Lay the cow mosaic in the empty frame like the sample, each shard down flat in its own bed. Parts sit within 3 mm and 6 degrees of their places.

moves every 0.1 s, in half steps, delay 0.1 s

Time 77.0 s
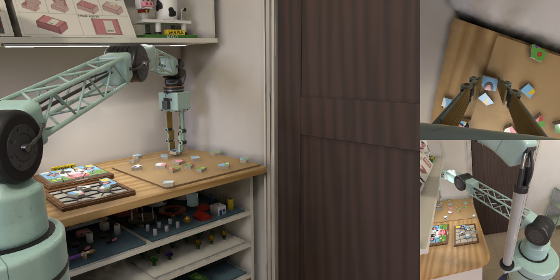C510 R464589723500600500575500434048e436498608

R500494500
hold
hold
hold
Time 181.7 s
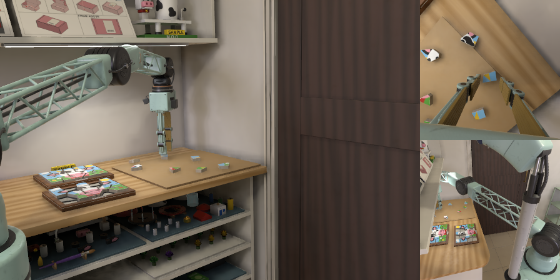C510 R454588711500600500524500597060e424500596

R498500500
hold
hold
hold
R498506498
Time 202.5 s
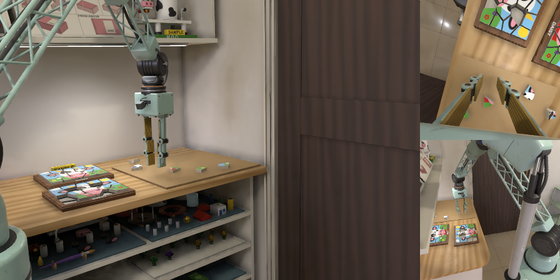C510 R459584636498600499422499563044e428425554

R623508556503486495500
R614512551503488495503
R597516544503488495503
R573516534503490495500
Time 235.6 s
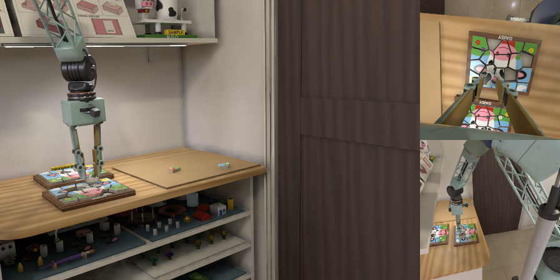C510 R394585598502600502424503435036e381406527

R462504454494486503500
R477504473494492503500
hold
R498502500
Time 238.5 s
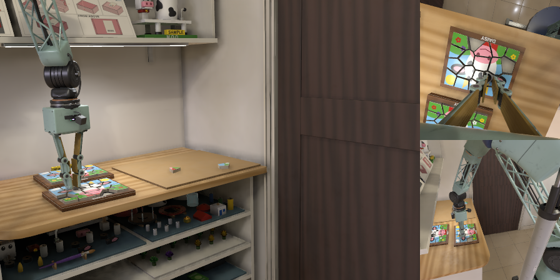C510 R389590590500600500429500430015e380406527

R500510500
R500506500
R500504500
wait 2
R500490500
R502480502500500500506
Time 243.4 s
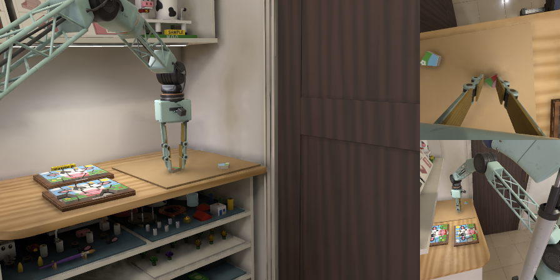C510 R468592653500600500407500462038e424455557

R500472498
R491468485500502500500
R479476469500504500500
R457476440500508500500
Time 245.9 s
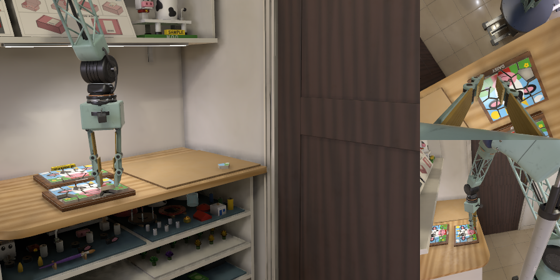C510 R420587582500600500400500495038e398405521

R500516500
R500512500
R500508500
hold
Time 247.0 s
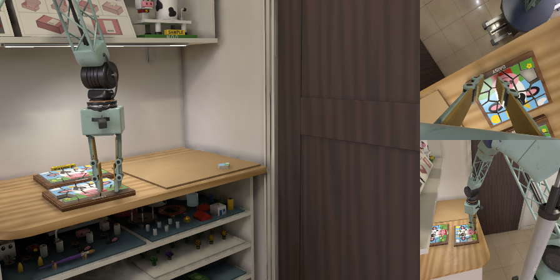C510 R420590582500600500400500495039e398406522

hold
R500496500
R500490500
R496488501
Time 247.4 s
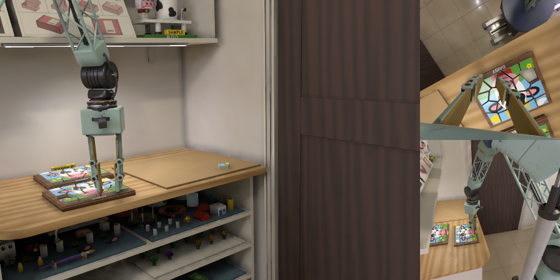C510 R420590582500600500400500495045e398406522

R492492501
R490500502500500500471
R494504501
R498506500
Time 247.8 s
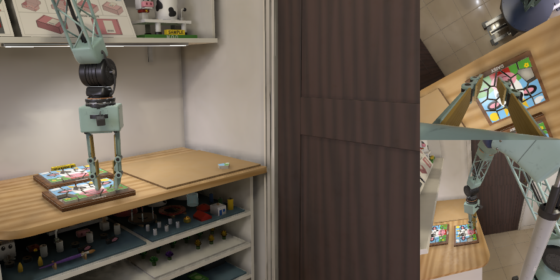C510 R419589582500600500400500495041e397405522

R502508500
R502510500
R500512500
hold
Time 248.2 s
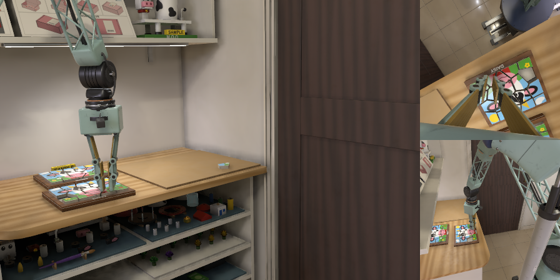C510 R419590582500600500400500495016e398406523

R500504500
hold
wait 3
R500492500
R502480502500500500505
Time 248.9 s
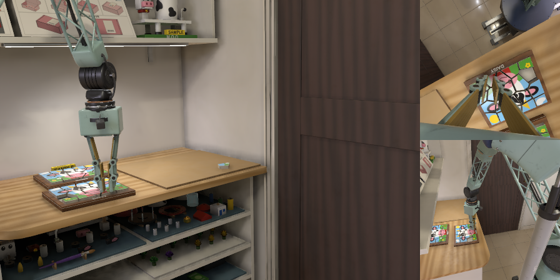C510 R419591582500600500400500495016e397406523

R512474510500502500500
R528480524500502500509
R555486547500504502500
R578486566500506502504
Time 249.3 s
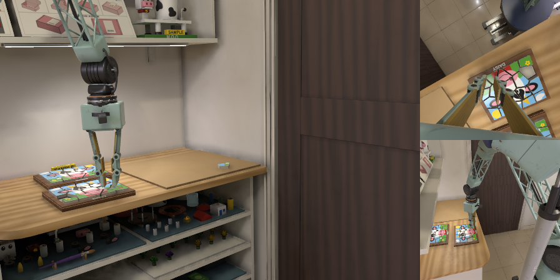C510 R423586585500600500400500496025e400406522

R595490579500506500500
R599496582500506498504
R602500584502508498500
R602500584504508497504
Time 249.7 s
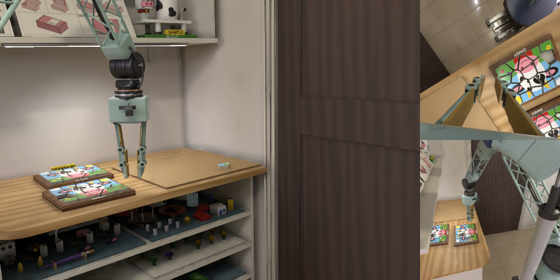C510 R443584602499600499400499501033e411416530

R602500584504506497500
R600502586503506495504
R602502586503506495500
R602502586503508495504
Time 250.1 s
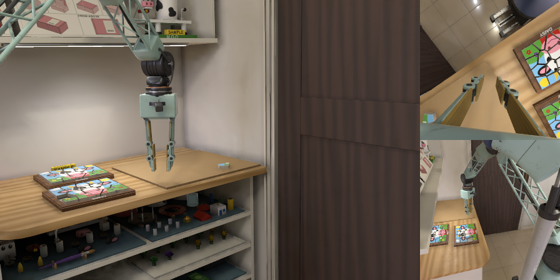C510 R464584620498600498400498506041e423431539

R602502584503508495500
R600502584505506495505
R599502582506506497500
R595504581506506497504
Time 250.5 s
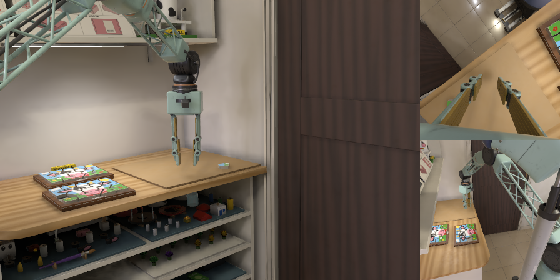C510 R485583638498600498401499511050e435450548

R586508575505506495500
R577510568505506495504
R567512562
R560516553503504495500
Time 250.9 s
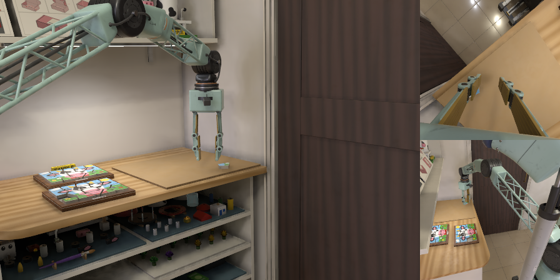C510 R503584652498600499401499516058e444475557

R548516541
R536514532504504497500
R526508522
R515506516
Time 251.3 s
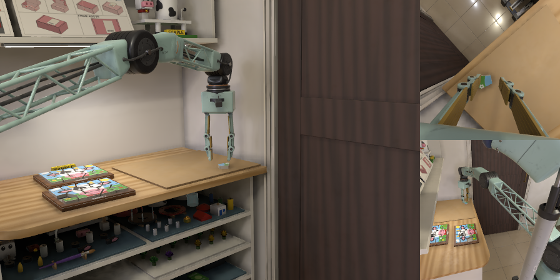C510 R512587660499600499402499518058e449496561

R506502509
hold
hold
hold
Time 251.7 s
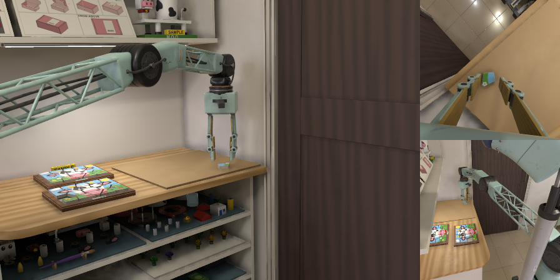C510 R513587661500600500402500518058e450499562

hold
R502512500
R502524498
R502528498
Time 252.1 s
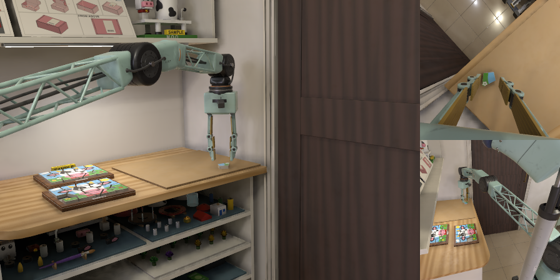C510 R513589661500600500402500518058e450499562

R502518500
R500510502
R500506502
hold
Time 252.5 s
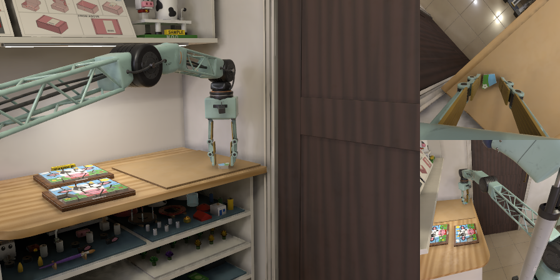C510 R514592661500600500402500518058e450500562

hold
R500500500500500500460
R500500500500500500460
R500500500500500500460
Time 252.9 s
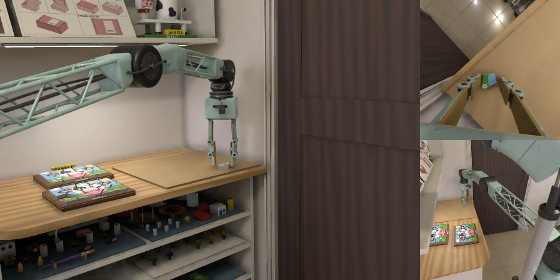C510 R514592661500600500402500518046e450500562

R500500500500500500460
R500500500500500500490
R500500500500500500490
R500500500500500500490
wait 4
R500486498
R498474498
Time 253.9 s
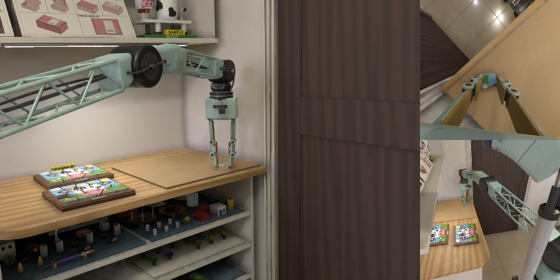C510 R514592661500600500402500518043e450499562

R495472497500502500500
R488482492
R475486482498506500500
R458478471500510500500
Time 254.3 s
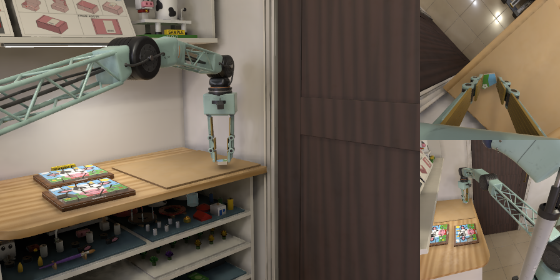C510 R510587659500600500402500521043e448490560

R442480459500512500500
R433484451500514500500
R424490446498518500500
R415494440498520500500
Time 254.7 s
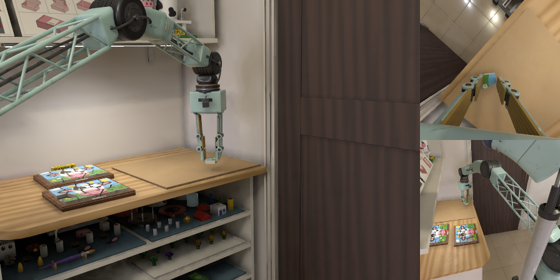C510 R497585650501600501405501531043e439461553

R403498433498520502500
R398498428496522503500
R394496425495524505500
R392496425495524505500
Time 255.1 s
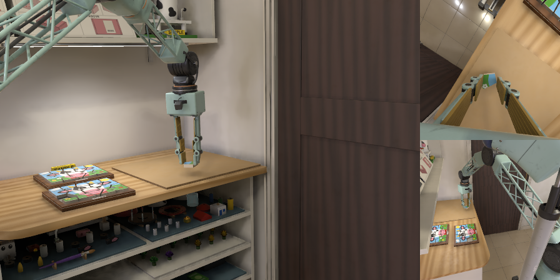C510 R473584633502600502413501548043e427438544

R393498423495524505500
R394498425495524505500
R394498425495524505500
R394498425495524505500
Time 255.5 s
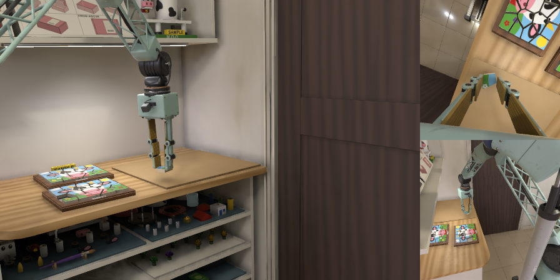C510 R453584619502600502421500562043e414422535

R394498425494524503500
R394498425495522505500
R394498425497522505500
R394500427497524505500
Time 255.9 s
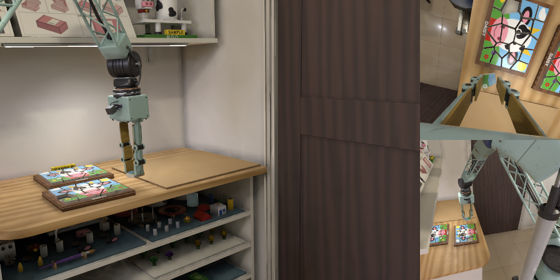C510 R428583601502600502435499576043e402411527

R394498427495524505500
R394500427494524503500
R394502427495524505500
R394506427497524505500
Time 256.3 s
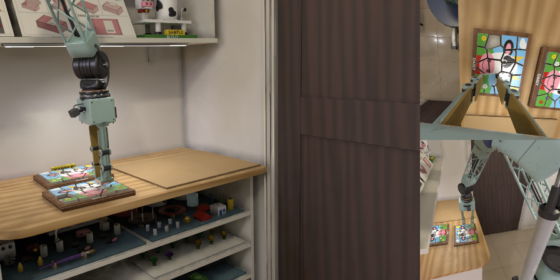C510 R405583585502600502450499586043e389402520

R406510435497522505500
R420514445497518505500
R445514461495512505500
R463510476495508505500
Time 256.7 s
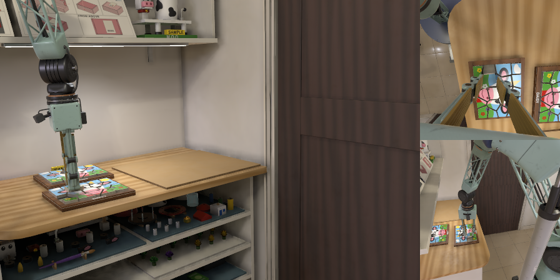C510 R390585574501600501460499592043e380398516

R482506489
hold
hold
hold
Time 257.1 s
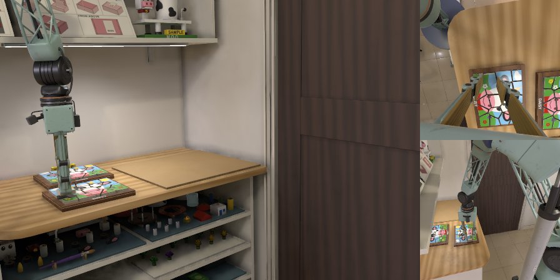C510 R389586573500600500461500592043e379398516

hold
hold
R500508500
R500516500
R500520500
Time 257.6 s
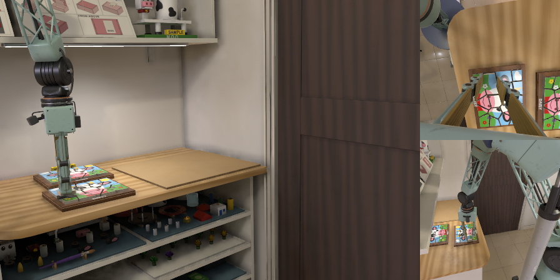C510 R389588573500600499461500592043e380399518

R500516500
R500510500502500500500
R500506500
hold
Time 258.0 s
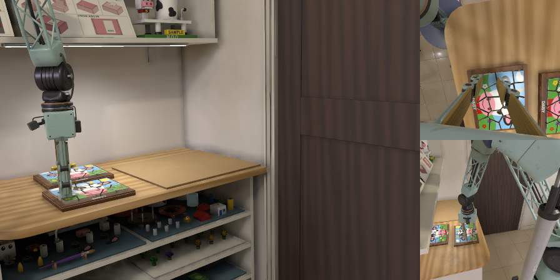C510 R389590573500600500461500592043e380401520

hold
R500500500500500500510
R500500500500500500506
hold
hold
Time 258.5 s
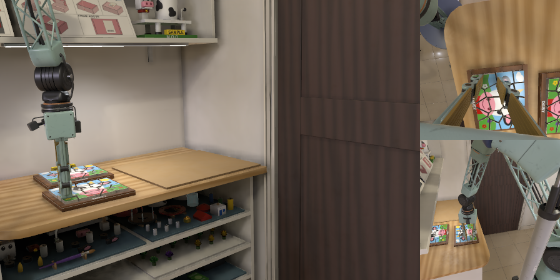C510 R389590573500600500461500592049e380401520

hold
R500494500
R500488500
R502488498
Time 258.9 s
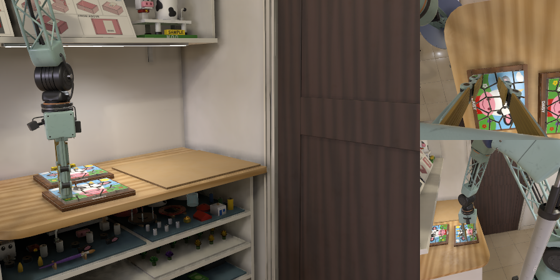C510 R389590573500600500461500592049e380400519

R503496495500500500471
R501502496
R500504498
R500506500
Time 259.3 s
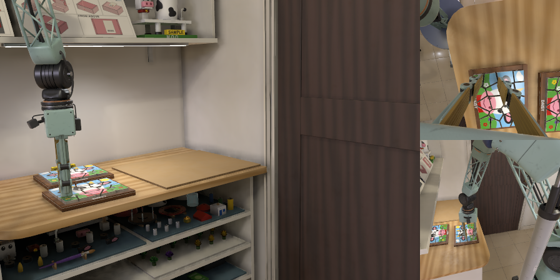C510 R389589572500600500461500592049e380400518

R500508500
R500510500
R500510500
R500508500
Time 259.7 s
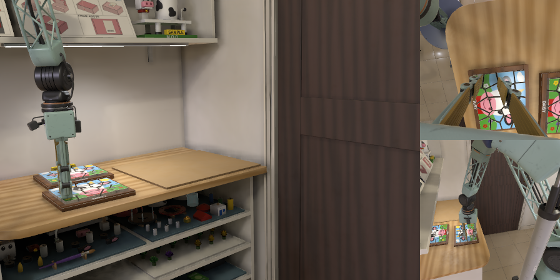C510 R389590572500600500461500592038e380400520

hold
hold
hold
hold
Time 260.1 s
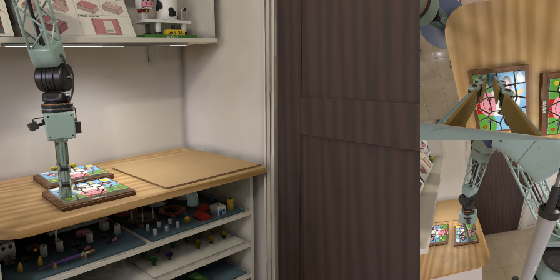C510 R389591572500600500461500592020e380401520

hold
R500492500
R502480500500500500540
R505468505500500500540
R513460516500500500540
R525438530500500500540
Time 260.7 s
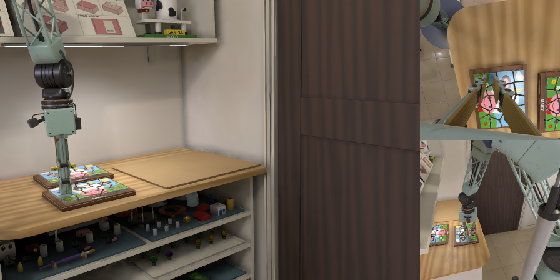C510 R390586573500600500461500592025e380398515

R538416542500500500540
R548406555500500500540
R553412560500500500540
R551426558500500498540
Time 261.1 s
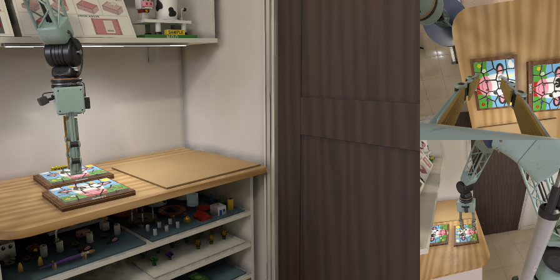C510 R400566584500600500461500592089e382393508

R543442549500500498540
R531464537500500498540
R520478523500500498532
R508490511
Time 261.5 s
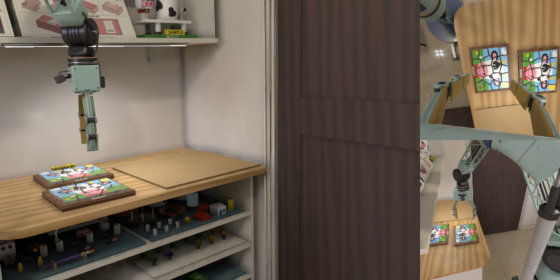C510 R406557592500600499461500592139e385394507

hold
R500500500502500500500
R500502500
hold
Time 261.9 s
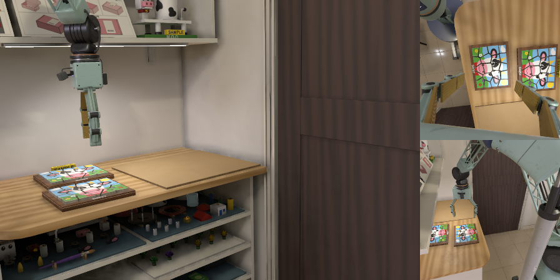C510 R407556593500600500461500592149e385393507

hold
hold
hold
hold
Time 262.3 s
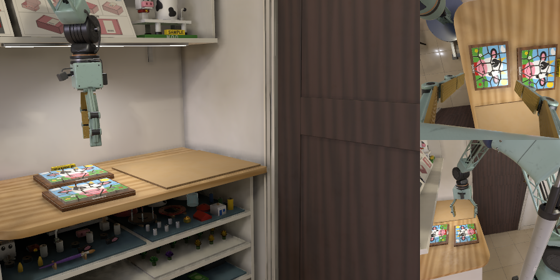C510 R407556593500600500461500592149e385393507

hold
hold
hold
hold
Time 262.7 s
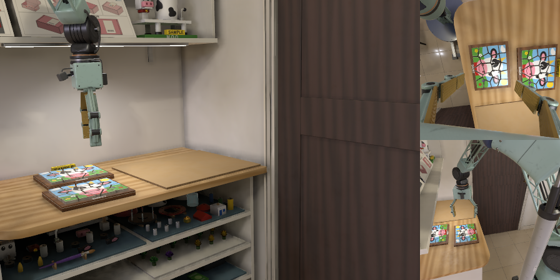C510 R407556593500600500461500592149e385393507

done
